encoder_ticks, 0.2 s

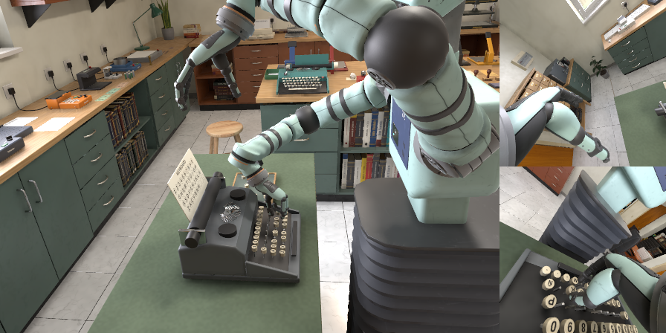R joints 57 31 -59 82 135 -114 -60, 387 -77 81, 1 0 -100, -90 43 -1, 11, tips 12 22 105, 13 56 106, 6 36 61. L joints 138 72 -99 97 134 -115 115, 469 240 544, 0 0 -100, -87 -50 0, 81, tips 13 10 103, 18 -89 104, 3 -90 105. Torso joints 320. Base. Camera 306 888 746, 14 -88 -46, -99 -12 -7
2695,2403,1375,2979,3589,747,1361,11,12,22,105,13,56,106,6,36,61,3620,2865,923,3156,3570,741,3357,81,13,10,103,18,-89,104,3,-90,105,320,0,0,2048

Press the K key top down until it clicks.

2696,2407,1369,3033,3550,769,1398,12,12,23,105,13,56,106,5,36,62,3620,2866,923,3156,3570,740,3357,81,13,10,103,18,-89,104,3,-90,105,320,0,0,2048
